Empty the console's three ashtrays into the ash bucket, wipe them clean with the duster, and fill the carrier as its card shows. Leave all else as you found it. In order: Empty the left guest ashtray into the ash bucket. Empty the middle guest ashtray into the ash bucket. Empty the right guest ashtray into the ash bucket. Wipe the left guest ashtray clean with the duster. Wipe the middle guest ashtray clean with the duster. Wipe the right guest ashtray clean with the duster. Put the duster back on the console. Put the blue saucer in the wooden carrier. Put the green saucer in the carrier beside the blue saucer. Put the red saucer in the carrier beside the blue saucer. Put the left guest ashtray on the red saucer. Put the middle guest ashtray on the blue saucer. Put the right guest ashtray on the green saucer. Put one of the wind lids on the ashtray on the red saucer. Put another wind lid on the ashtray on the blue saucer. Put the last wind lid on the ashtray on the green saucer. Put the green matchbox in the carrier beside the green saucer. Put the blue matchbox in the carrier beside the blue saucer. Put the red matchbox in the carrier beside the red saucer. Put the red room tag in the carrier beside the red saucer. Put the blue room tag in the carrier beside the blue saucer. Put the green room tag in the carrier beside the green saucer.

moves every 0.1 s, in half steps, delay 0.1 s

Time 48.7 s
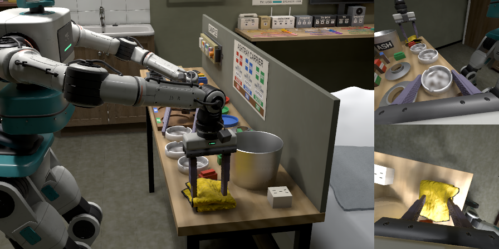C522 R515654496501600501403501477070e448569465 L493654599484550415402500519096e438594681

R499504501500500500490
R497504500500500500490
R499506499500500500490e503494503 Le500500500
R500506500500500500490
R499504499499500501490
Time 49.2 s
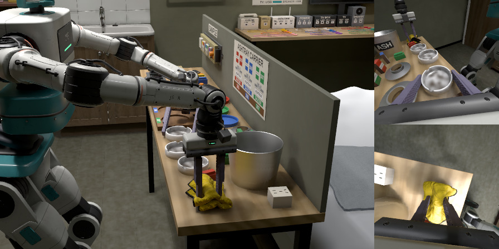C522 R515654496501600500403501477042e449568465 L493654599484550415402500519096e438594681

R497504500500500503490
R497506500501500501490
R497506500500500500490
R497506500499500501490
R499506499499500501490
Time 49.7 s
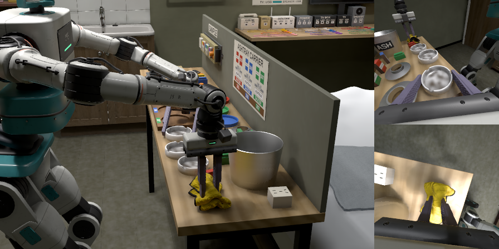C522 R515654496501600500403501477025e449568465 L493654599484550415402500519096e438594681

R499508499500500500490
R499508499501500501490
R497508500501500501491
R497508500500500500491
R497508497500500500491
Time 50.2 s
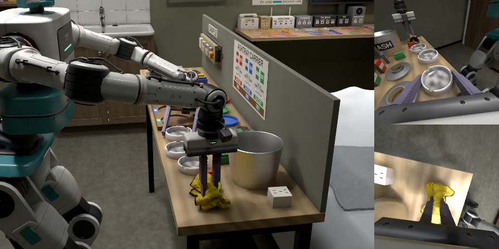C522 R515654496500600500403500477018e449568466 L492654599484550415402500519096e438594681

hold
R499508499
hold
R497500500
R497488500
R499464499
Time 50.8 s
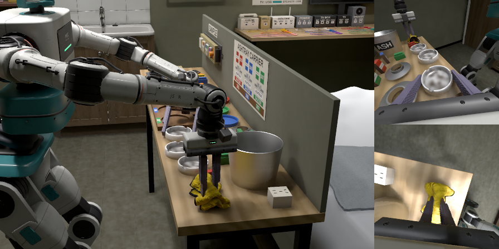C522 R515654496500600500403500477018e449568465 L493654599484550415402500519096e438594681

R500434500
R498414510
R495408524500502500500
R490426549500506500500e504462510
R485458579501510499500
